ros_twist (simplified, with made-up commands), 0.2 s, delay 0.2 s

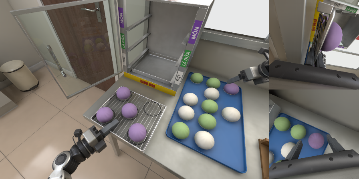R 562 -515 80, 47 7 -88, 14 -99 0, 79. L 359 78 29, 69 -72 1, -1 0 100, 5. Base. Head 0 47. Camera 120 0 490, 68 0 -73, 0 -100 0

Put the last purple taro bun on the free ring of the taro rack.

right_twist: {linear: {x: 0.010, y: 0.000, z: -0.105}, angular: {x: 0.00, y: 0.00, z: 0.00}}
right_gripper: {position: 0.079}
left_twist: {linear: {x: 0.000, y: 0.000, z: 0.000}, angular: {x: 0.00, y: 0.00, z: 0.00}}
left_gripper: {position: 0.000}
cmd_vel: {linear: {x: 0.000, y: 0.000}, angular: {z: 0.00}}
head: {pan: 0.00, tilt: 0.00}
